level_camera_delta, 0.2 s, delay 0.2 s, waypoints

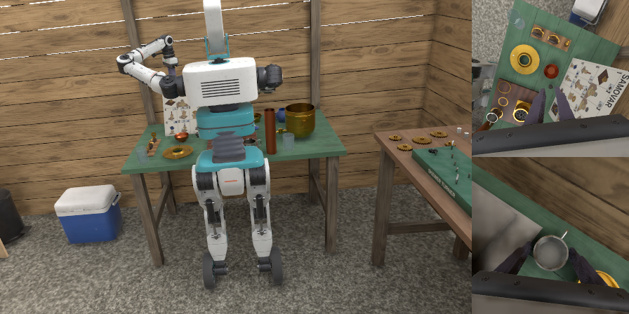R -79 854 2307, -22 87 45, 89 0 45, 93. L -416 523 2062, 0 100 0, -50 0 86, 24. Base. Camera 1619, -4 45 89, 100 10 0

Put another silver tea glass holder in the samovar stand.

R500500500500500500473 L500501500 B500500500
